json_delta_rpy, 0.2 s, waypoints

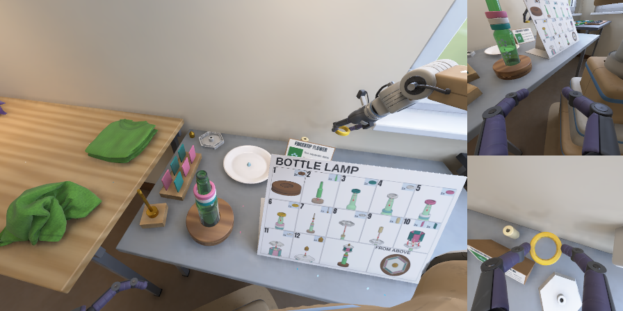R 501 -623 150, 52 -15 -84, -27 -96 0, 48, tips 0 -32 146, 0 33 146. L 219 135 77, 16 -93 -34, -99 -17 0, 55, tips 0 36 146, 0 -36 147. Base. Head -20 45. Camera 106 -29 579, 66 -24 -71, -34 -94 0

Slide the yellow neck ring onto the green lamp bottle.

{"right": {"position": {"x": 4.8, "y": 24.5, "z": 59.0}, "rotation": {"roll": 0.2, "pitch": 0.5, "yaw": 1.5}, "grip": 0.27, "thumb": {"thumb_x": 0.0, "thumb_y": 14.4, "thumb_z": -3.1}, "index": {"index_x": 0.0, "index_y": -20.9, "index_z": -4.9}}, "left": {"position": {"x": 0.1, "y": -0.1, "z": 0.1}, "thumb": {"thumb_x": 0.0, "thumb_y": -0.2, "thumb_z": 0.0}, "index": {"index_x": 0.0, "index_y": -0.4, "index_z": 0.0}}, "base": {"forward": 0.2, "left": 0.2, "turn_left": 0.0}, "head": {"pan": 0.1, "tilt": 0.0}}
